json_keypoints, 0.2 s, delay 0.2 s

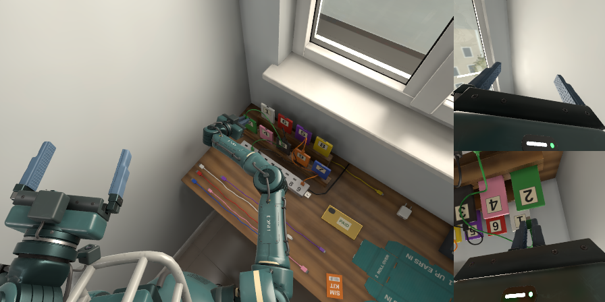R 700 -256 198, 54 -61 -58, 75 66 0, 11. L 323 -1 802, 97 -20 -11, 22 95 21, 110. Base. Camera 120 -249 1142, 43 8 -90, -13 -98 -15
{"right": {"points": [635.6, -182.2, 267.3, 688.7, -266.3, 198.3, 712.1, -245.7, 198.3]}, "left": {"points": [205.8, 22.8, 815.7, 336.7, 61.2, 816.0, 308.6, -62.8, 788.9]}, "base": [0.0, 0.0, 0.000]}

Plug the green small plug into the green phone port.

{"right": {"points": [657.5, -196.8, 252.4, 715.1, -277.8, 184.4, 730.2, -264.6, 184.5]}, "left": {"points": [205.6, 22.8, 815.3, 336.6, 61.1, 815.8, 308.4, -62.9, 788.6]}, "base": [0.2, 0.0, 0.000]}
